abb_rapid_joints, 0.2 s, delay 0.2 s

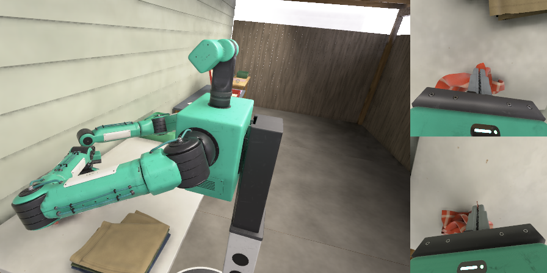R joints 65 14 -74 69 63 -89 -83, 679 -53 127, 1 0 -100, -72 -69 0, 2. L joints 69 27 -88 92 71 -83 52, 582 85 125, -1 0 -100, 25 97 0, 2. Torso joints 757. Base. Camera -101 789 845, 22 -89 -40, -95 -28 10
T_ROB_R: MoveAbsJ [64.5,14.2,-74.0,68.5,63.1,-89.0,-82.6], vmax, fine, tool0;
T_ROB_R: g_MoveTo 2.1;
T_ROB_L: MoveAbsJ [68.6,26.8,-87.6,91.9,70.9,-83.4,51.5], vmax, fine, tool0;
T_ROB_L: g_MoveTo 2.4;
Set_torso [757.2];
Set_base [0.0,0.0,0.0];

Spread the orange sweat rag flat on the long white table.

T_ROB_R: MoveAbsJ [64.6,16.3,-71.3,72.4,63.0,-92.4,-69.0], vmax, fine, tool0;
T_ROB_R: g_MoveTo 4.7;
T_ROB_L: MoveAbsJ [70.7,26.5,-86.7,91.6,72.9,-85.2,46.5], vmax, fine, tool0;
T_ROB_L: g_MoveTo 5.2;
Set_base [0.0,0.1,0.0];
